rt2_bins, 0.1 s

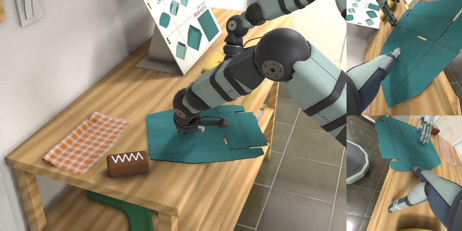R 508 -254 816, -28 -17 -95, 36 89 -26, 81, tips 12 -4 105, 23 120 81, 3 128 87, -14 122 82. L 528 78 806, -5 13 -99, -43 89 14, 24, tips 47 -88 62, 22 -121 82, 3 -127 88, -15 -122 81. Base. Camera 184 941 1502, 35 -77 -53, -91 -40 -2

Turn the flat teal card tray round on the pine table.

0 118 130 128 128 127 142 0 128 128 128 128 128 128 128 129 127 128 128 128 130 130 129 131 129 112 184 128 128 128 128 128 128 128 128 128 128 128 128 128 128 128
